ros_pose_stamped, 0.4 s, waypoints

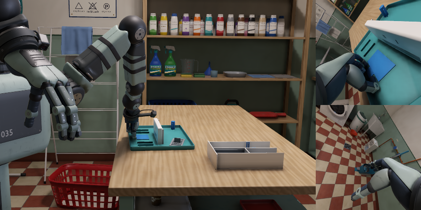R 510 -223 282, 0 0 -100, 100 0 0, 81, tips 13 -10 103, 18 89 104, 3 90 105, -11 90 102. L 67 592 1, 0 2 -100, 62 -78 -1, 22, tips 13 -15 90, 14 -63 91, 5 -37 63, -8 -34 56. Base. Camera 936 -590 419, -53 83 -19, 84 54 1
right_pose: {position: {x: 0.5101, y: -0.2232, z: 0.2825}, orientation: {x: -0.707, y: -0.707, z: 0.001, w: 0.001}}
right_gripper: {position: 0.0806}
right_thumb: {thumb_x: 0.0125, thumb_y: -0.0104, thumb_z: 0.1033}
right_index: {index_x: 0.0177, index_y: 0.0890, index_z: 0.1043}
right_middle: {middle_x: 0.0033, middle_y: 0.0896, middle_z: 0.1053}
right_ring: {ring_x: -0.0105, ring_y: 0.0899, ring_z: 0.1022}
left_pose: {position: {x: 0.0666, y: 0.5916, z: 0.0010}, orientation: {x: -0.944, y: -0.331, z: -0.003, w: 0.009}}
left_gripper: {position: 0.0220}
left_thumb: {thumb_x: 0.0130, thumb_y: -0.0153, thumb_z: 0.0899}
left_index: {index_x: 0.0137, index_y: -0.0632, index_z: 0.0907}
left_middle: {middle_x: 0.0053, middle_y: -0.0366, middle_z: 0.0628}
left_ring: {ring_x: -0.0082, ring_y: -0.0338, ring_z: 0.0559}
base: {forward: 0.0000, left: 0.0000, turn_left: 0.000}

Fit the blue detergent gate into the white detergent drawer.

right_pose: {position: {x: 0.5103, y: -0.2230, z: 0.2826}, orientation: {x: -0.707, y: -0.707, z: 0.001, w: 0.001}}
left_pose: {position: {x: 0.0668, y: 0.5912, z: -0.0005}, orientation: {x: -0.944, y: -0.331, z: -0.003, w: 0.008}}
left_gripper: {position: 0.0147}
left_thumb: {thumb_x: 0.0140, thumb_y: -0.0194, thumb_z: 0.0910}
left_index: {index_x: 0.0147, index_y: -0.0571, index_z: 0.0915}
left_middle: {middle_x: 0.0053, middle_y: -0.0366, middle_z: 0.0629}
left_ring: {ring_x: -0.0082, ring_y: -0.0345, ring_z: 0.0554}
base: {forward: 0.0000, left: 0.0001, turn_left: 0.000}
